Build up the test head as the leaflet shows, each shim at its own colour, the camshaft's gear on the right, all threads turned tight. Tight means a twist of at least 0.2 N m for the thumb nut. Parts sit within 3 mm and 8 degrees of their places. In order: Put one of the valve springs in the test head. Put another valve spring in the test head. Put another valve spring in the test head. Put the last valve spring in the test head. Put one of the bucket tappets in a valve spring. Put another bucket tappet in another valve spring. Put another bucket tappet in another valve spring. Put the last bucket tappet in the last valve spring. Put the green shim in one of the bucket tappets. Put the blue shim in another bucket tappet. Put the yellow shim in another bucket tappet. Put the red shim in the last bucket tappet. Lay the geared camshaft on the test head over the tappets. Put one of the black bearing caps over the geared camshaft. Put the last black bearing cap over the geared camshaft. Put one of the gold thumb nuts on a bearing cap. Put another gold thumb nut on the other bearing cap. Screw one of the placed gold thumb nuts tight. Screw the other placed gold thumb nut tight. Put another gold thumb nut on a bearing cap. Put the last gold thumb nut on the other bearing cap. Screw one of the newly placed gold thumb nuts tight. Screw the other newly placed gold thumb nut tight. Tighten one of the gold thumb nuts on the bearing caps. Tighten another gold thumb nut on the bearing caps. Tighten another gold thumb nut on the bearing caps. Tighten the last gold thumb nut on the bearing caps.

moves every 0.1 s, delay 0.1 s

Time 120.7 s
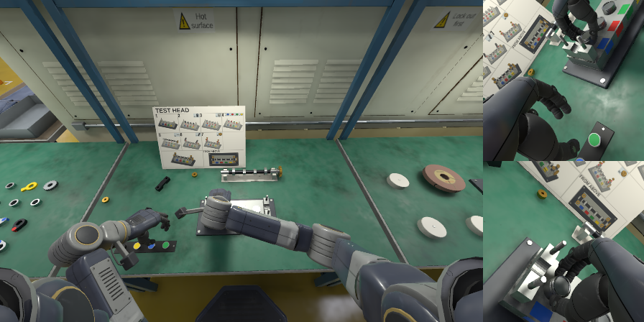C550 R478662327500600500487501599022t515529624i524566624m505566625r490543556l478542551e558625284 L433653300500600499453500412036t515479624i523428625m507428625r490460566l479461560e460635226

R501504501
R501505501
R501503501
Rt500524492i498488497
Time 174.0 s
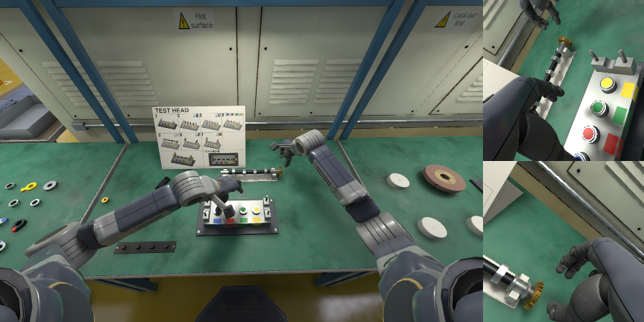C550 R548650379496600499496501600042t515518624i524575625m506575625r490540566l479539560e588615285 L491647329499600500441500420096t515511623i524397625m506395626r490460566l478461559e404610277

R504517499498507519500t500487500i500513500 L506508533500486500500t500486501i500513501m500511500
R503520499498507521500 L507511540500483500500t500487500i500511500m500511500
R503517499499506519500 L508512544501481500500t499488500i500511500m500512500e527502522
R502512499499505514500 L508511545501480500500t499487500i500510500m500512500e528498524
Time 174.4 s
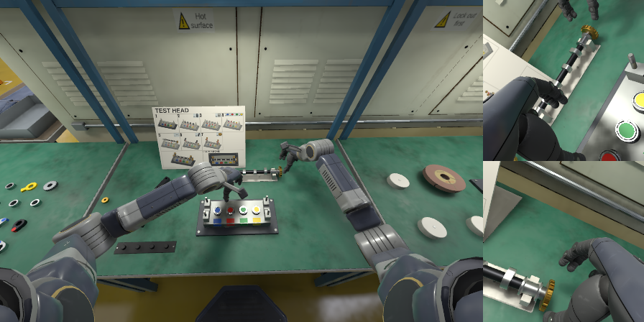C550 R548658379468595498505504600067t515506624i524588625m506588625r490540566l479539560e586620279 L493652345499600499462499408066t515494624i524414626m506411626r490460566l478461559e414611285

R501506499500503507500 L507511545501480500500t500487500i500511500m500512500e530496524
L507512545501481500500t500499500i500502500m500505500e532494523
L507511544501481499500t501497499i500502499m500502499r500499499l501500499e533492522
L506509541501482499500t500499500i500504500m500504500r500499500l501500500e533490520
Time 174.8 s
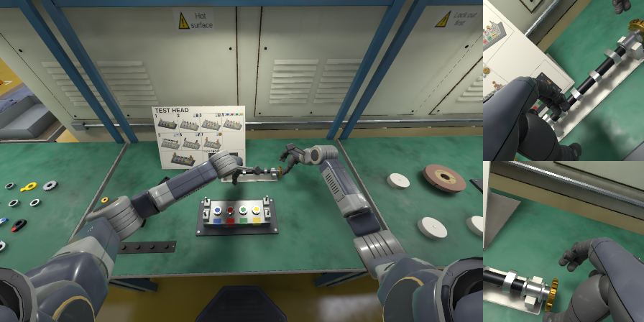C550 R548659379462593498507505600068t515505624i524588625m506588625r490540566l479539560e586621278 L496657365500600499490499401049t515486624i524421625m506421625r490460566l479461559e428608295

L505507532502486500500t500496500i500505500m500505500e528491516
L504505522502490500500t500496500i500504500m500505500
L501502511501495500500m500501500
Lt500493499i500503499m500502499r500500497l500499498
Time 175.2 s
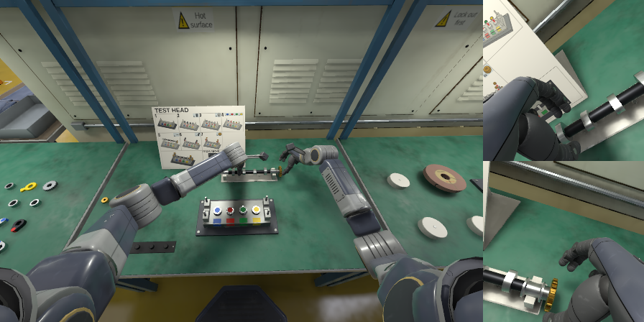C550 R548659378462593498507505600068t515505624i524588625m506588625r490540566l479539560e586621277 L498659375500600500505500400039t515481624i524427625m506426625r490459566l479461559e436605300

Lt499500500i500501500m500501500r500501500l500499500
Lt500496500i500502500m500503500r500500499l500500499
Lt500502501i500499501m500500501r500500502l500500501
Re509492503 Lm500499500
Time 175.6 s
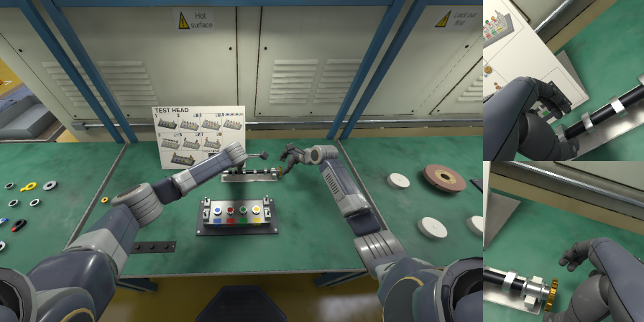C550 R548659379462593498507505600068t515505624i524588625m506588625r490540566l479539560e586621278 L498659376500600500505500400034t515478624i524428625m506428625r490460565l479461558e436605300

Re516486505 Ll500500501
Re518484506 Lt500501500
Re518484506
Re517482507
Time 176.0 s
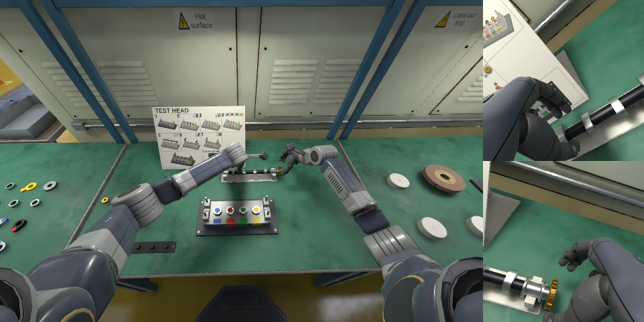C550 R548660379463593498507505600068t515505624i524588625m506588625r490540566l479539560e591617279 L498660376500600500505500400038t515480625i524427626m506427625r490460566l479461559e436605300

Re516481508
hold
Re504494504
hold
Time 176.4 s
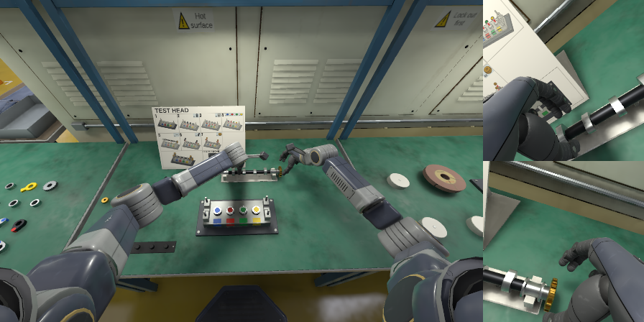C550 R548659379462593498507505600068t515505624i524588625m506588625r490540566l479539560e598610281 L498660376500600500505500400038t515480625i524427626m506427625r490460566l479461559e436606300

hold
R499500498 L499500499
R499505499 L499505500
R499509499 L498510501
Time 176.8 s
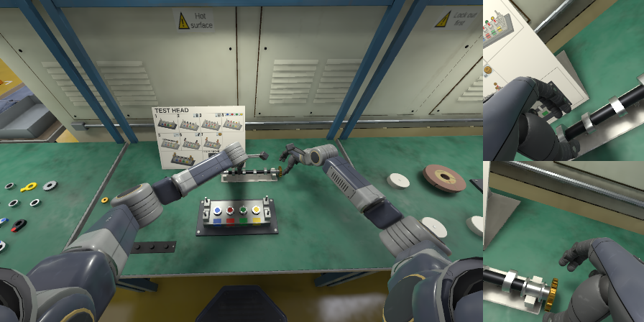C550 R548660379462593498507505600068t515505624i524588625m506588625r490540566l479539560e598610281 L498660376500600500505500400038t515480625i524427626m506427625r490460566l479461559e437606300

R499511499 L498512501
R498512499500501500500 L498512501500501500500
R498512499 L498511500
R499511499 L498511499
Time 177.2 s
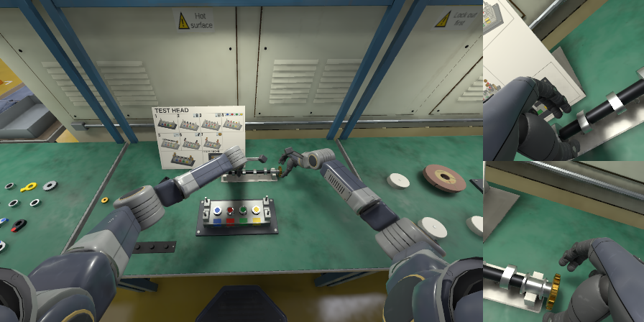C550 R548666378462593498508505600068t515505624i524588625m506588625r490540566l479539560e596612280 L497666377500600500504500400038t515480625i524427626m506427625r490460566l479461559e438607299

R500509499 L499510499
R500508499t500506500i500496500m500496500 L500508499t500495500i500506500m500504500
R499504499500501500500t500513500i500488500m500488500 L500504499500501500500t500494500i500507500m500505500
Rt500513500m500488500 Li500507499m500505500
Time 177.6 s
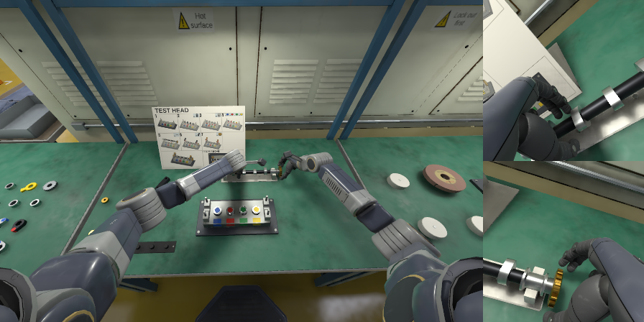C550 R548669379462593498508505600057t515511624i524583626m506583625r490540566l479539560e595613280 L497670377499600500504500400030t515476625i524432626m506430625r490460566l479461559e439608298

Rt500511500i500488500m500488500 Lt500495500i500507499m500505500
R499499499500501500500t501498500i500489500m500489500 Lt500495500i500506500m500505500
Rt501506499i499497499m500500499r500500499l500500499 Lt500495500m500505500
Rt502516498i499494499m500499499r500500497l500500497 Lt500495500i500505500m500505500
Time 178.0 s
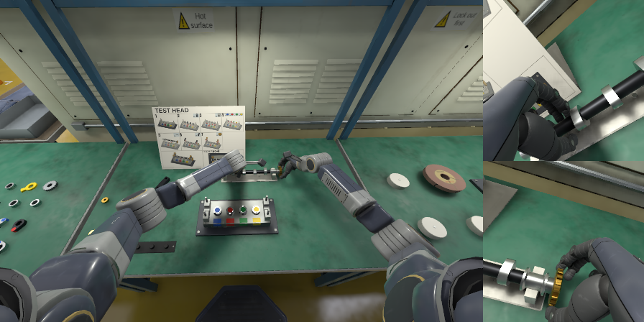C550 R548669379462593499510505599046t514512625i524576626m506570625r490540566l479539560e595613280 L497670377499600500503500400019t515471625i524439626m506435625r490460566l479461559e438608298

R499499499500499500500t502524496i499492498m500497498l501500497 Lt500495500i500505500m500505500
Rt503522496i499491498r500500497 Lt500497500i500502500m500505500
Rt503523496i499486498m499494499r500500497l501501497 Li500503499m500501500
Ri499485497 Lt501491497i499507497m500503498r500500499l500500499
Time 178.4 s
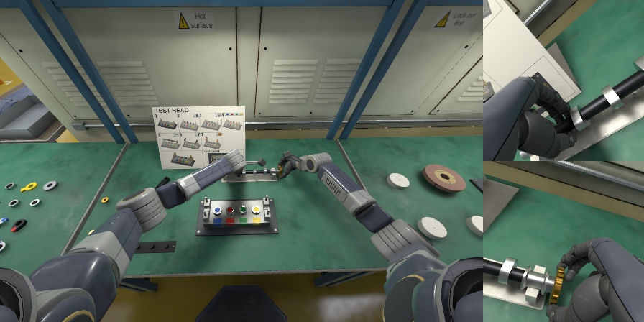C550 R548670378462592498509506599041t514516624i524577625m506567623r491540562l479539556e595613281 L497670377499600500503500400013t515468625i524440626m506440626r490460566l479461559e439608299

Rr500500497l500500498 Lt501483494i498510496m500507496r500500497l500500497
Rr499500497l500500498 Lt502478491i497512495m499509495
R500498500l500500498 Lt502479492r500500497l501499497
Li498512496r500500497l501499498
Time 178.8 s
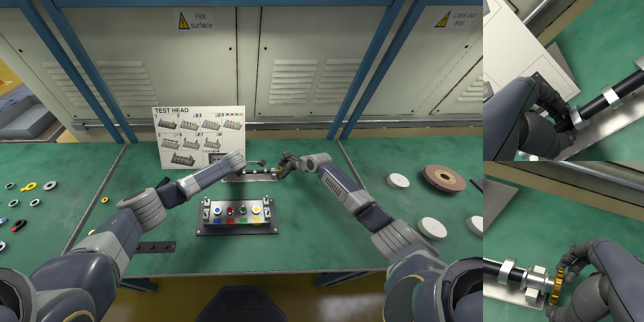C550 R548670378462592498509506599040t514516624i524576625m505564623r490540558l479540553e595613280 L497670377499600500503500400009t515465624i523442625m506441624r491460563l479460556e439608298

Rr500501498l500501499 Ll501499498
L499497499r499500497l500500498
R500497500 L499496499
R500494500r500502499l500501499 L499494499r500499497l500500498
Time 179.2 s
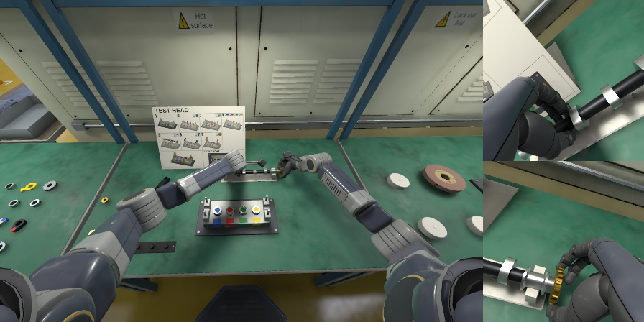C550 R548670378462592498509506599040t514516624i524576625m505564623r490541557l479541552e595613280 L497670376499600500503500400009t515465624i524442626m506441624r490460560l479460554e439608298

R500486500 L499487498
R499478497e507492502 L499478496
R497470489 L496469489m500508497r499499498l500499499
R495464480t504519496i497482497r499501500 L494463480e482496499
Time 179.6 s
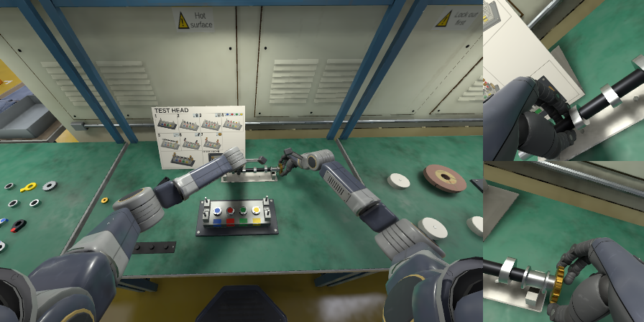C550 R547662376462593498509506599039t514518624i525579625m505564623r490542556l478541551e598611278 L497662374499600500503500400009t515465624i524442626m506441624r490459557l479459552e435607297

R493464472 L492464472e480498496
R492468468 L491469468500500500500r500498499l500499499e481501493
R491473466 L490474466e482504491
R491477464 L490477464e483505489
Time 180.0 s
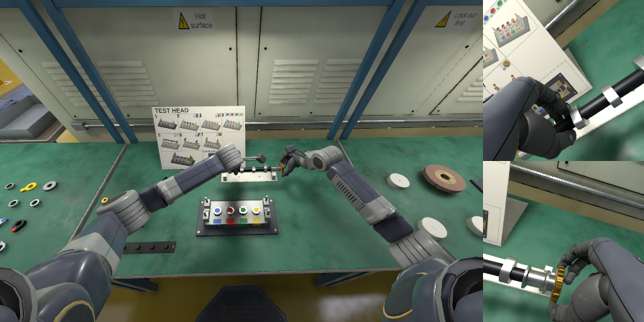C550 R545650366462593499509505599038t514518624i524579626m505564623r489543556l478541551e601612273 L494650364500600501503501400009t516465624i524442626m506441625r490457556l478458551e429608296

R490480462 L489480462e484506488
R490482461 L489483461e485506487
R489486459 L489486460e486508485
R489491459 L489490459e487509483
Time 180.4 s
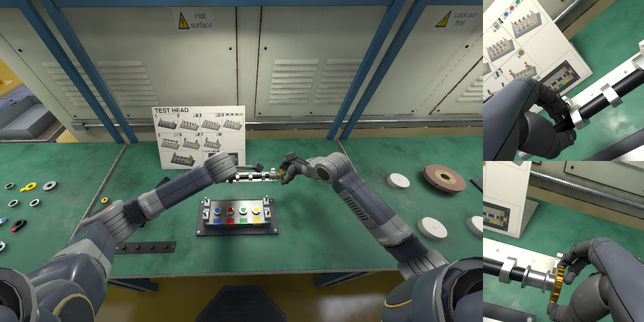C550 R540642348462593499509505599039t514518624i524579626m505564623r489543556l478541551e604616261 L489642346500600501503501400009t516465624i524442626m506441625r490457556l478458551e420612288

R490498459 L489497459e487511480
R490504461 L489503462e488512478
R492512468 L491511468e489512477
R494519476 L494518476e491511478
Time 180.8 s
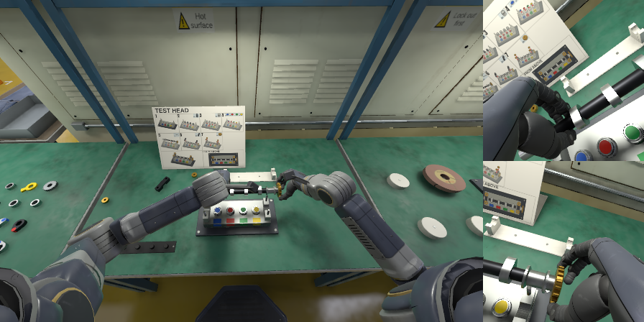C550 R536643334462592499509505599038t514518624i524579626m505564623r489543556l478541551e602620252 L486643332500600501503501400009t516465624i524442626m506441625r490457556l478458551e416616281

R496521485 L496521486e493508483
R498520493 L498519493e495505488
R500512497 L499511497t500480492i497513495e498502494
Le499501498
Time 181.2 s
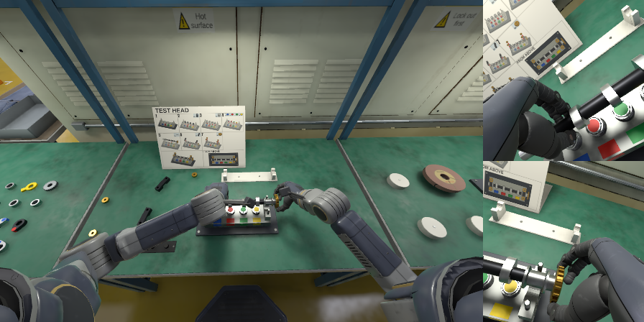C550 R535652329462593498509505599038t514518624i524579626m505564623r489543556l478541551e600622243 L485652326500600500503500400009t516465624i524442626m506441625r490457556l478458551e414620273

R500499498
hold
R500499499 L499498499
R500504497 L499504498
R500509496 L499510498
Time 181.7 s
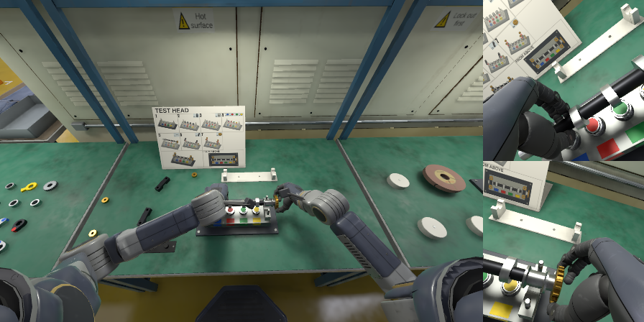C550 R535652328462593498509505599039t514518624i524579626m505564623r489543556l478541551e600622242 L484653326500600500503500400009t515465624i523442626m506441625r490457556l478458551e414620272

R500509496 L499510498
R500507498 L499507498
R500507499 L500506499
R501506499 L500506499
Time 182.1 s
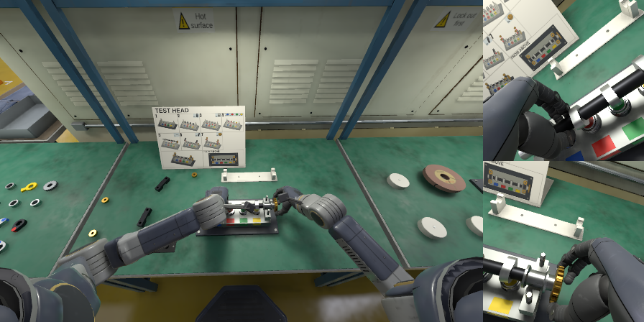C550 R535657328462592498509505599039t515518624i524579626m505564623r489543556l478541551e600622240 L484658326500600500503500400009t515465624i523442626m506441625r490457556l478458551e413621270

R500505499 L499505499
R500503499 L499503499
R500501499
Lt501481493
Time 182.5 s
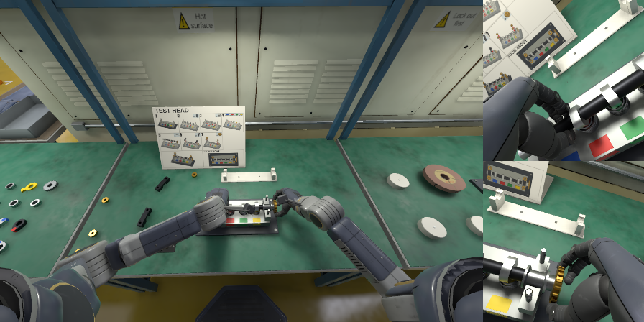C550 R535659328462592498509505599039t515518624i524579626m505564623r489543556l478541551e599622240 L484660326500600500503500400008t515465624i523442626m506441625r490457556l478458551e413622269

hold
hold
R500498499 L500498499
hold
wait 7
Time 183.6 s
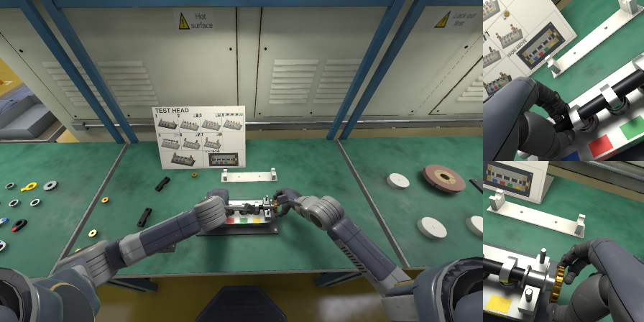C550 R535659328462593498509505599039t515518624i524579626m505564623r489543556l478541551e599622240 L485660326500600500503500400008t515465624i523442625m506441625r490457556l478458551e413622269

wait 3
R500499499t502516498i499486498 L500499499t501485495i499510496m500507497
Rt501506500i500495500 Lt500494499i500504499m500503499
Rt500499500i500501500m500501500 Lt500501500i500499500m500499500
Rt500498500i500502500m500502500 Lt500501500i499498500m500498500
Rt500497499i500503499m500504500 Lt500502500i499497500m500497500
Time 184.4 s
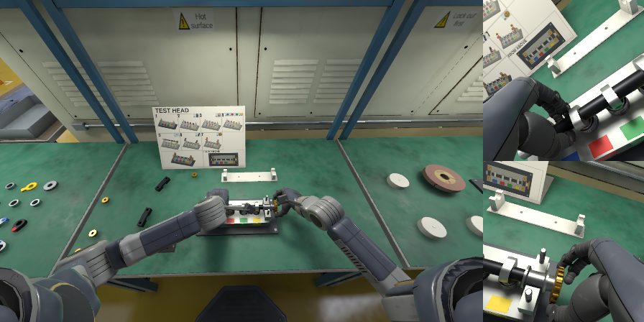C550 R535659328462592498509505599043t514515625i524581626m506565623r489543556l478541551e599622240 L485660326500600500503500400012t514467624i523440626m506440625r490457556l478458551e413622270

Rt501497500i500504500m500505501 Lt500503500i500496500m500496500
Rt501491500i500510500m500517502r500500503l501498502 Lt500511500i500487500m500489500r500501502l500500502
Rt501491500i500508500m500519502r500500504l501498505 L499500499t500511500m500489500r500502506l501502505
Ri500503500r500499503l500499504 Lr500501504l501503506
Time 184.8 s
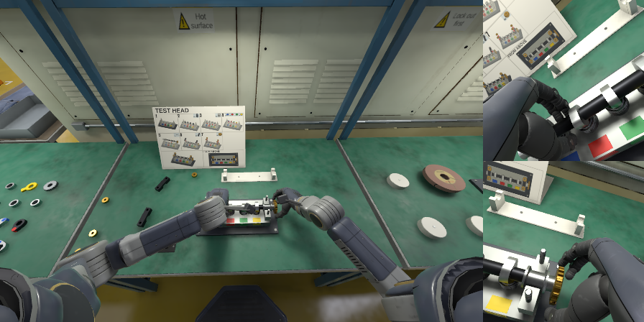C550 R535659328462592498509505599063t515508624i524589626m506581625r490543559l479540553e599622240 L485660326500600500503500400031t514476624i523429626m506430625r490458558l478458553e413622270

Rm501507500r500498505l500499502 Lt501504500r500502506l500501503
Rr500498505l500500502 Lr500501505l500500502
Rr500500503 Li501500500r500502503l500500502
Rr500500502l501500502 Lr500500502
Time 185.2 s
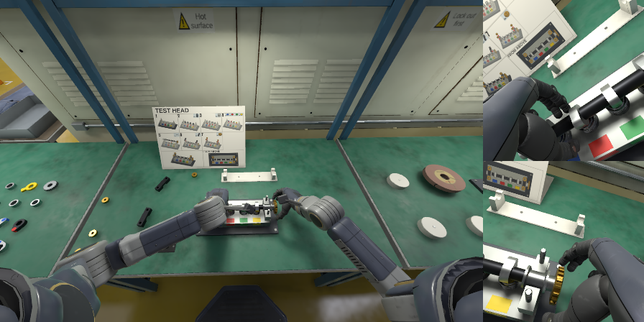C550 R535659328462592498509505599069t515505624i524589626m506588625r490541564l478539556e599622240 L484660326500600500503500400038t515480624i523427626m506427625r490460564l478460557e413622269

R500501499r500500502l501500502 L500500499
L499501499l501500501
Rr500499501l500500502
L500499499t500503500i500497500m500497500
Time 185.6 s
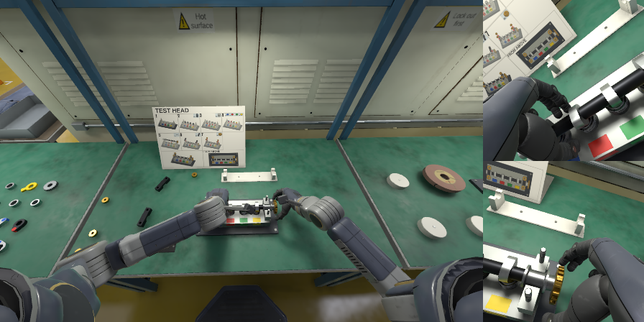C550 R535660328462592498509505599069t515505624i524589626m507588625r490541566l479539559e599622240 L484661326500600500503500400038t515480624i524427626m506427625r490460566l479460559e413622269

R500492499 L500491498t500512500i500488500m500488500l500501501
R500483499t500505500i500499499m500497500 L499482499500501500500t500519500i500480500m500481500
R501479499500499499500t500513500i500490499m500488500 L496474501500503500500t500523500i500478500m500477500
R503480500500497498500t500513500i500489500 L492470503500504500500
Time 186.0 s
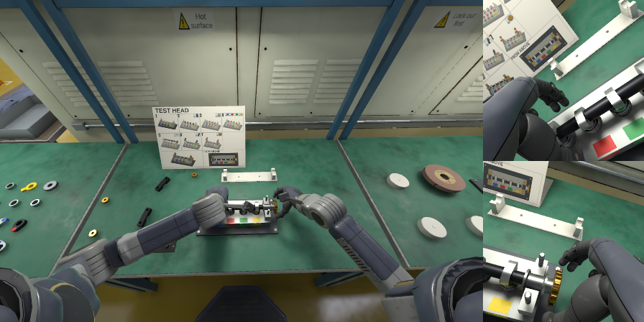C550 R535654328463593498508505600060t515510624i524585625m506584625r490540566l478539560e600622241 L484654327500600500501500400077t515499625i524407626m506407625r490460566l479461560e413620271

R514485502501493496500t500501500i500496500m500497500 L484472507500505500500i499493499e485487505
R527491504501488493500t500505500i500497500m500499500r500500499l501500499 L476478511500505500500m500498500e479485499
R538495506501484490500t499500500i500497500m500498500r501500500l501500500 L467486515500506500500i500499500e473485490
R546498507503481489500t500504500i500495500m500496500 L460493518500507500500e471485482
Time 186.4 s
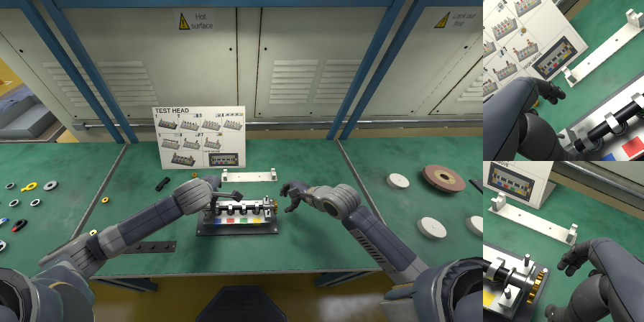C550 R546650330473596494492504600046t515517624i524578625m506578625r490540566l479539559e610613245 L474645331499600500493500400092t515507624i523399625m506399625r490460566l479461560e404615270

R550500508504480489500t500504500i500498500m500498500 L455500521500507500500e471485478
R551502507505480489500t501513498i499495499m500495499r499500498l500500498 L454506521500507500500e475486478
R549503507505480489500t500501500i500499500m500499500r499500500l499500500 L455510521500507500500e479487480
R546504506505480490500l500500501e511480496 L456512521501507499500e482486484
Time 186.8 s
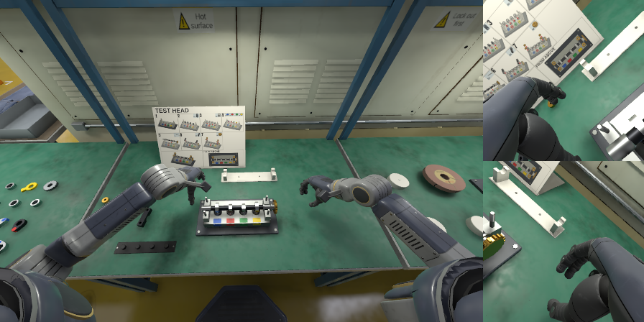C550 R569651334491599495463501593033t516525623i523573625m506573624r490540565l479539558e621597244 L454647341499600500482500402092t515507624i524399626m506399625r490460566l479461560e394608261

R538503505505484492500e505490496 L456515521501507500500
R527503503504489494500e503494497 L456517520500507500500
R514501501503494497500 L457517520500507500500
R504500500501497499500 L458518520501508500500
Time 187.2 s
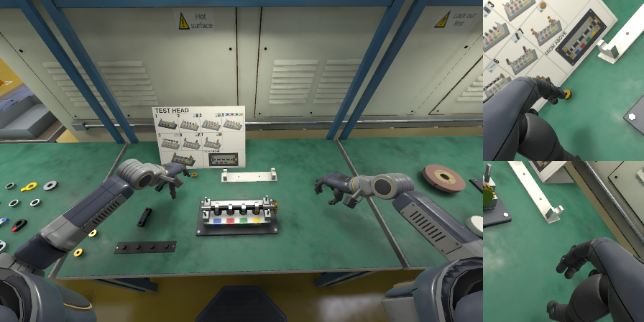C550 R581652336500600500448500585040t515520624i524574625m507574625r490540566l479539560e622594242 L435654350500600500472500404092t515507624i524399626m506399625r490460566l479461560e388602257

R500500499 L458519519501508500500
L458520519500507500500
L460520519500507500500
L464519518501507500500
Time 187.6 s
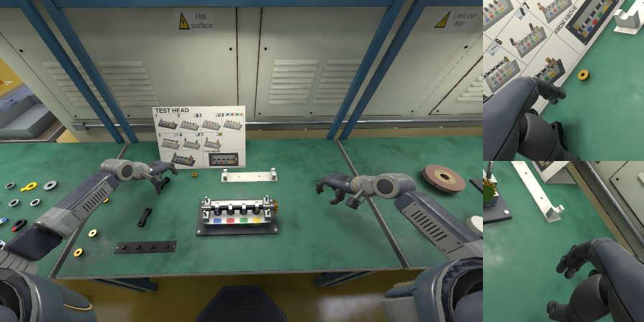C550 R582652336500600500447500585040t515520624i524574625m507574625r490540566l479539560e623594242 L419661358500600500463500407092t515507624i524399626m506399625r490460566l479461560e387600259

L471516513501506500500
L479512509500504501500
L489506504500502501500
hold
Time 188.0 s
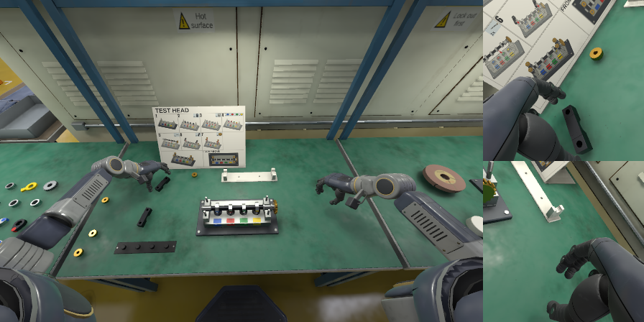C550 R582652336500600500447500585040t515520624i524574625m507574625r490540566l479539560e623594242 L408668363500600500456500410092t515507624i524399626m506399625r490460566l479461560e390602265

hold
hold
L500499499
L500502501
L501507503
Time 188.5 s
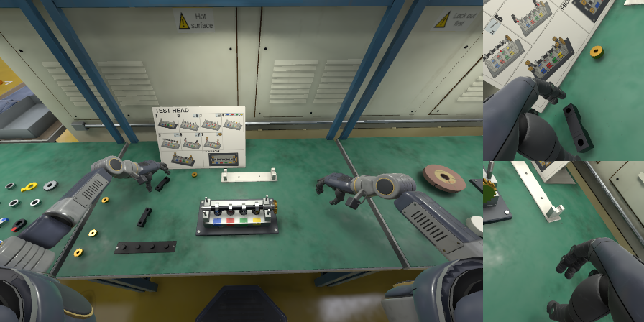C550 R582652336500600500447500585040t515520624i524574625m507574625r490540566l479539560e622594242 L408668363500600500456500410092t515507624i524399626m506399625r490460566l479461560e390602265

L502511503
L501512502
L501511501e504502505
L501510500
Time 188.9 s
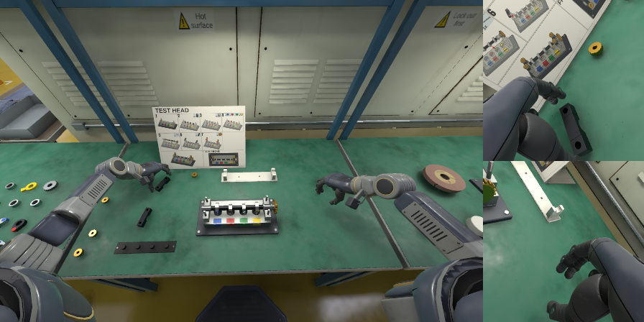C550 R582652336500600500447500585040t515520624i524574625m507574625r490540566l479539560e622594242 L408673365500600500456500410092t515507624i524399626m506399625r490460566l479461560e393604267

L500507499t500492500i500507500m500508500
L500502499501501500500t500488500i500511500m500512500
Lt500489500i500510500m500512500
L500499499500500500500t500497500i500503500m500505500
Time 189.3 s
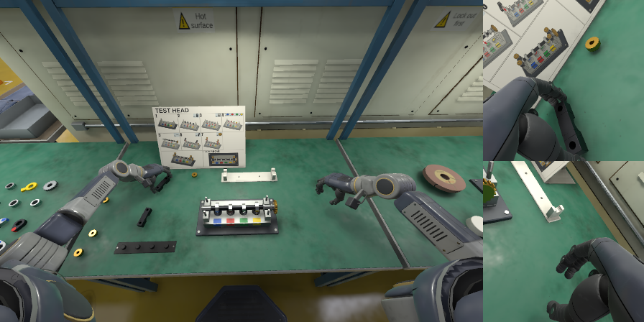C550 R582652336500600500447500585040t515520624i524574625m507574625r490540566l479539560e622594242 L408675365500600501455500411074t515498625i524408626m506408625r490460566l479461560e393604268

Lt500498500i500499500m500501500
Lt500491501i500501500m500503500r500500498l500500498
Lt500485500i499505500m500506499r500500497l501500497
Lt500485500i499506500r500500497
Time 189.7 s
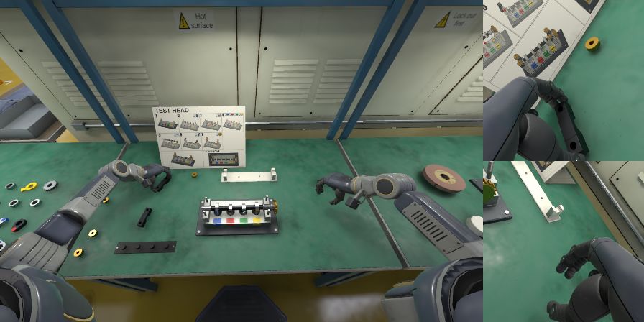C550 R582652336500600500447500585040t515520624i524574625m507574625r490540566l479539560e622594242 L408675365500600500455500411072t515496625i524409626m506409625r490460564l479461558e393604268

Li499507500m500508499r500500497l501499497
L500498499t500486500r500500497
L500492499500499500500r500500497l500500498
L500482498r500500497l500500498
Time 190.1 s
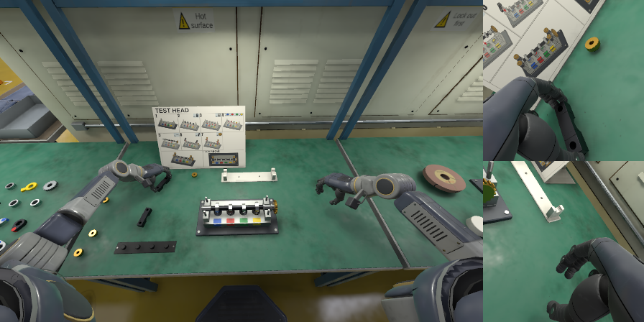C550 R582652336500600500447500585040t515520624i524574625m507574625r490540566l479539560e622594242 L408675365500600500455500410071t515496625i523409625m506409625r490460561l479460555e393604268

L505472497500498500500
L514464494500496500500r500499497l500499498e487484493
L525462491500495500500e486483493
L535465488500495500500e489485494
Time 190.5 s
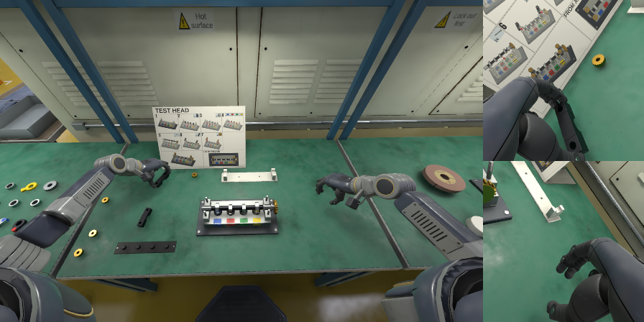C550 R582652336500600500447500585040t515520624i524574625m507574625r490540566l479539560e623594242 L414661363500600500460500408071t515496625i523409625m506409625r490459557l479460552e388598264

L542470485500495500500t501486500r499499499l500499499e493490497
L546475484500494499500e497494501
L548480484500494499500e501499505
L549482484500494499500i500506501r500498499e505502510
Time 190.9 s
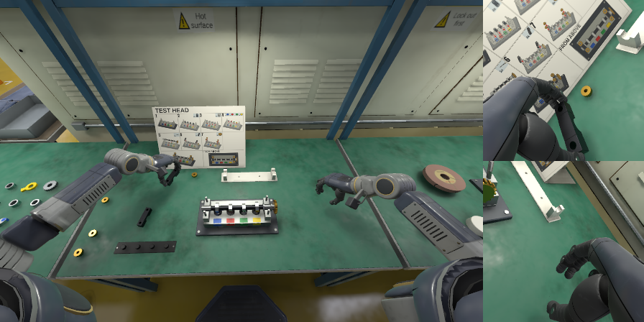C550 R582652336500600500447500585040t515520624i524574625m507574625r490540566l479539560e622594242 L433650357499600501468500405071t515496625i523409625m506410625r490458556l478459551e386595264

L550485483500494499500
L550488482500494500500
L550489482499495500500
L551491483499495500500e519508525
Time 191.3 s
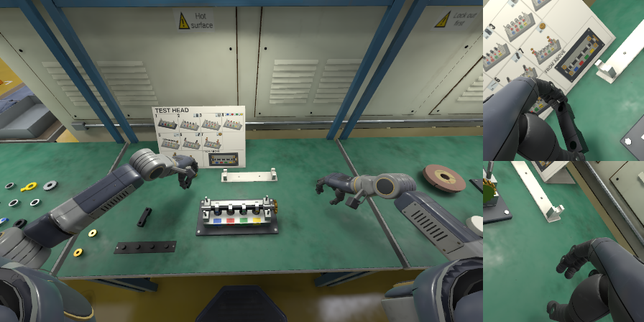C550 R582652336500600500447500585040t515520624i524574625m507574625r490540566l479539560e622594242 L455644350500600500476500403071t515496625i524409626m506409625r490457556l478459551e391599270

L551492483500494500500e523509527
L551493482500494500500e527509529
L550494482500494499500e531508530
L550496482500494499500e536507530
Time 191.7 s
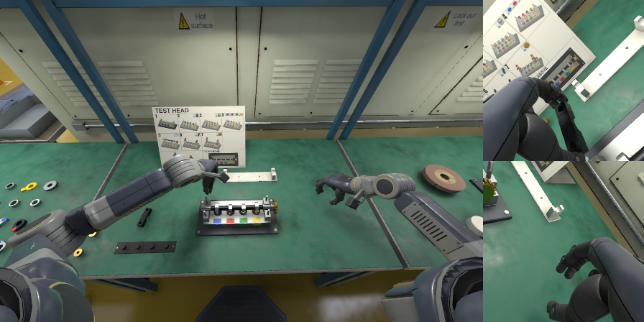C550 R582652336500600500447500585040t515520624i524574625m507574625r490540566l479539560e622594242 L477642343500600500485500401071t515496625i524409626m506409625r490457556l478459551e402603283

L550497483500495500500e541506530
L551497483500495500500e545505529
L551499482500494500500e548504526
L551500482500494500500e551502523
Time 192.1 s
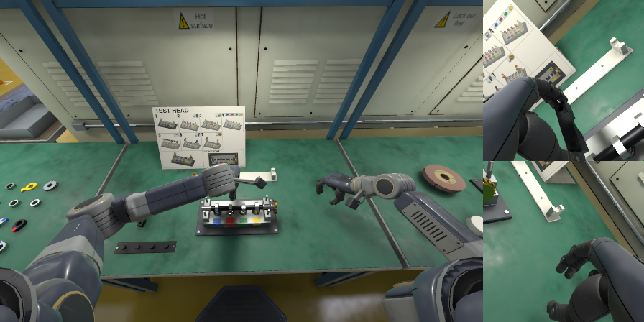C550 R582652336500600500447500585040t515520624i524574625m507574625r490540566l479539560e622594242 L497641337500600500492500400071t515496625i524409626m506409625r490457556l478459551e416605292

L550501482500495500500e552501518
L548502482500495499500e551500513
L541504485501496499500e545499508
L530506489501497500500e534499504
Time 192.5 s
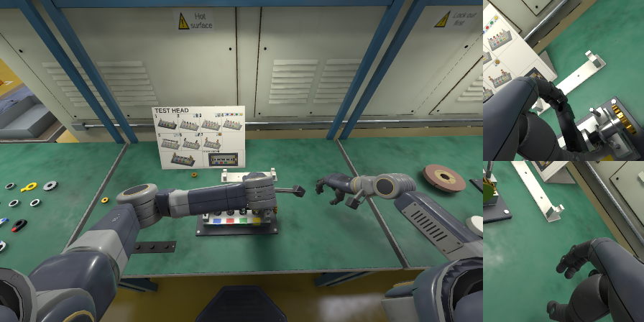C550 R581652336500600500447500585040t515520624i524574625m507574625r490540566l479539560e622594242 L518642330500600500501500400071t515496625i524409626m506409625r490457556l478459551e438606300

L518506492500498500500
L507502496
hold
hold
